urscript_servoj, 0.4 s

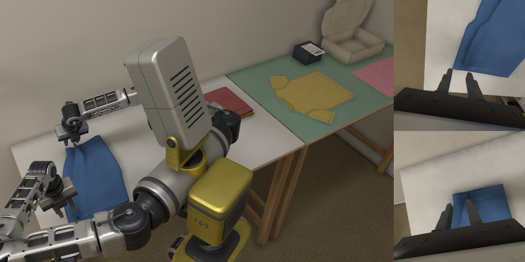R joints 91 6 -103 60 -106 72 -97, 614 -45 74, 38 -11 -92, -40 -91 -6, 32. L joints 89 55 -97 116 93 -79 36, 380 188 74, -5 -13 -99, -40 -91 14, 32. Torso joints 385. Base. Camera -341 577 1100, 39 -63 -67, -83 -56 4
servoj([1.5849, 0.1113, -1.8029, 1.0502, -1.8462, 1.2511, -1.6851]) # right
rq_move(181) # right
servoj([1.5584, 0.9643, -1.6869, 2.0279, 1.6204, -1.3749, 0.6357]) # left
rq_move(180) # left
set_torso([0.385])
set_base([0.000, 0.000, 0.0000])

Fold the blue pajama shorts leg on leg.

servoj([1.5451, 0.1059, -1.8300, 1.0094, -1.8560, 1.2396, -1.7155]) # right
rq_move(171) # right
servoj([1.5185, 0.8536, -1.7199, 2.0550, 1.4667, -1.3999, 0.7959]) # left
rq_move(177) # left
set_torso([0.389])
set_base([0.000, 0.000, 0.0003])
